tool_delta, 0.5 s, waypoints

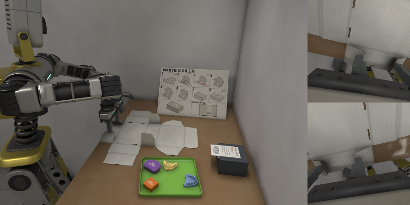R -230 597 985, 0 100 0, -15 0 -99, 0. L -210 596 1107, 0 100 0, -15 0 -99, 0. Base. Camera 641, 0 41 91, 100 1 0

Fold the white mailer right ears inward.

R562501459500500437527 L482524466500502500500 B500500500
